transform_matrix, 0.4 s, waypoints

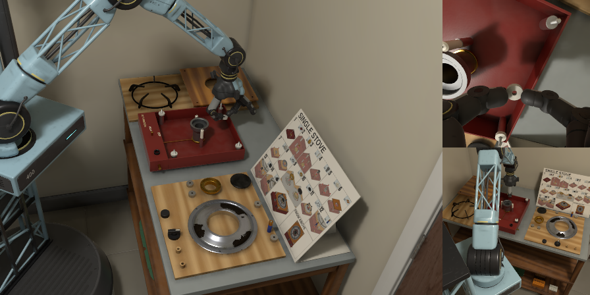R 546 586 102, 1 1 -100, 57 82 1, 16, tips 0 -23 158, 30 110 168, 0 16 161, -30 110 168. Base. Camera 999 -851 1247, -23 72 -65, 93 37 8
matrix: -0.820 0.572 0.007 0.546 0.572 0.820 0.013 0.586 0.001 0.015 -1.000 0.102; gripper: 0.016; thumb: 0.000 -0.023 0.158; index: 0.030 0.110 0.168; middle: 0.000 0.016 0.161; ring: -0.030 0.110 0.168
base: 0.000 0.000 0.000

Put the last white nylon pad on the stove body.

matrix: -0.565 0.825 0.008 0.503 0.825 0.565 0.006 0.666 0.001 0.010 -1.000 0.103; gripper: 0.001; thumb: 0.000 -0.020 0.157; index: 0.030 0.111 0.167; middle: 0.000 0.013 0.159; ring: -0.030 0.111 0.167
